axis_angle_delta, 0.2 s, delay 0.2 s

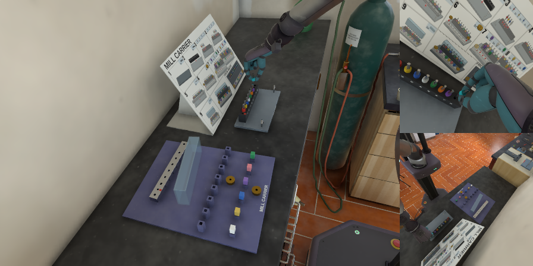R 591 -288 93, 2 1 -100, 100 4 2, 0, tips 17 37 124, 16 59 125, 7 45 62, -10 43 56, -22 42 51. Base. Camera 339 593 673, 38 -63 -68, -90 -41 -13

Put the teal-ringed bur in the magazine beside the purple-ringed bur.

position: -0.2 -0.2 -0.4; rotation: 0.09 1.00 0.01 0.6; gripper: 0.0; thumb: 0.1 1.1 -0.4; index: 0.1 -1.1 -0.4; middle: 0.0 0.0 0.0; ring: 0.0 0.0 0.0; little: 0.0 0.0 0.0
base: 0.0 0.0 0.0
